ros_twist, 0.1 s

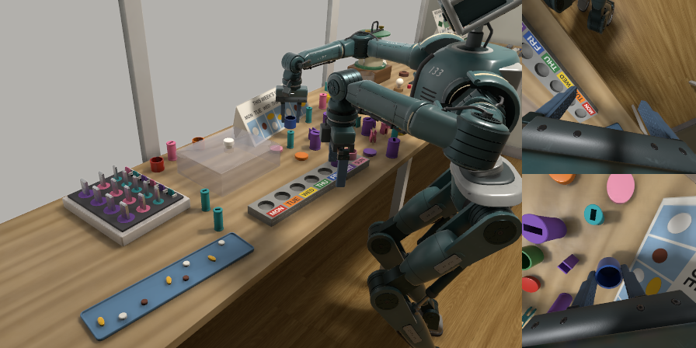R 527 -238 72, 0 -1 -100, 99 12 0, 43. L 361 315 182, 0 -1 -100, -17 99 -1, 110. Base. Camera 391 1237 685, 14 -86 -50, -99 -17 0

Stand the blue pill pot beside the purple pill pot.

right_twist: {linear: {x: -0.074, y: 0.142, z: 0.127}, angular: {x: 0.00, y: 0.00, z: 0.00}}
right_gripper: {position: 0.031}
left_twist: {linear: {x: 0.000, y: 0.000, z: 0.000}, angular: {x: 0.00, y: 0.00, z: 0.00}}
left_gripper: {position: 0.110}
cmd_vel: {linear: {x: 0.000, y: 0.000}, angular: {z: 0.00}}
